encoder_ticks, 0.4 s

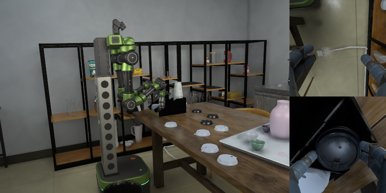R joints -9 -10 132 26 -91 144, 402 -119 842, 0 0 -100, -60 -80 0, 77, tips 0 -47 145, 12 46 147, -12 48 147. L joints 16 -1 113 -36 -91 -123, 444 390 784, 0 0 -100, 17 98 0, 88, tips 0 53 146, 12 -52 147, -12 -52 147. Torso joints 549. Base. Camera -363 -1942 1276, 31 94 -17, 95 -32 -5
1944,1933,3553,2349,1015,3688,77,0,-47,145,12,46,147,-12,48,147,2227,2037,3331,1643,1009,647,88,0,53,146,12,-52,147,-12,-52,147,549,0,0,2048

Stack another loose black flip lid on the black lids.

1944,1928,3547,2349,1025,3683,62,0,-39,146,12,39,147,-12,42,147,2227,2037,3331,1643,1009,647,89,0,53,146,12,-53,147,-12,-52,147,549,0,0,2048
